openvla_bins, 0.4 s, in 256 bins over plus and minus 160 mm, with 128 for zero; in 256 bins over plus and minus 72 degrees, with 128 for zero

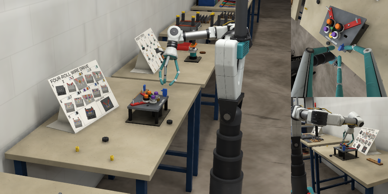R 114 -80 2390, -17 97 -19, 27 23 94, 38, tips 0 -26 200, 22 13 200, -22 12 200. Base. Camera 927, -1 -94 -35

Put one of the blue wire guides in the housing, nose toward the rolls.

127 123 122 159 132 118 55 128 128 128 128 128 128 128 128 128 128 128 128
